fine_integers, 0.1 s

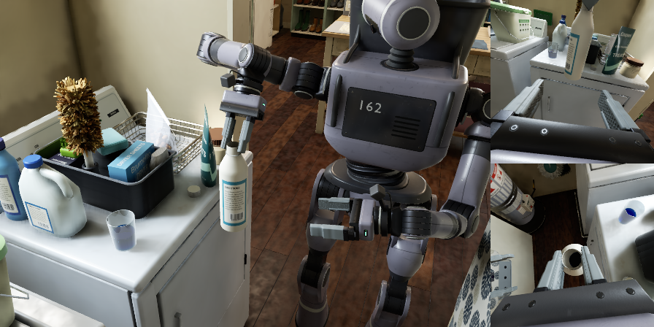R 468 -302 264, 57 1 -82, 2 -100 0, 32. L 460 -82 124, 9 -98 -18, -100 -9 0, 94. Camera 1235 62 738, -78 -34 -52, -41 91 1
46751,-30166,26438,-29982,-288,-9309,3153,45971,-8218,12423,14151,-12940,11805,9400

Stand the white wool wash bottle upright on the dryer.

46813,-35799,26638,-30363,2095,-9423,2548,45976,-8244,12418,14140,-12937,11806,9400
